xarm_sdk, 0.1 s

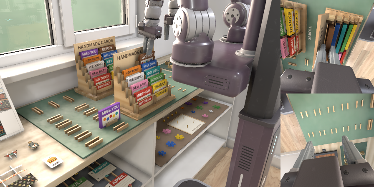R 411 -244 1020, 0 0 -100, 100 1 0, 70. L 389 -2 1002, 14 0 -99, -99 -1 -14, 11. Base. Camera -298 857 1289, 59 -69 -42, -76 -65 1
right.set_servo_cartesian([411.0, -244.2, 1020.5, 179.8, -0.2, 90.3])
right.set_gripper_position(632)
left.set_servo_cartesian([389.0, -1.6, 1002.0, -171.7, 0.2, -89.6])
left.set_gripper_position(97)
base.move(0.0, 0.0, 0.0)

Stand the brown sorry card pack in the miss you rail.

right.set_servo_cartesian([410.9, -244.2, 1020.5, 179.8, -0.2, 90.3])
left.set_servo_cartesian([388.9, -1.9, 1000.8, -171.7, 0.2, -89.6])
left.set_gripper_position(0)
base.move(-0.1, 0.1, 0.0)
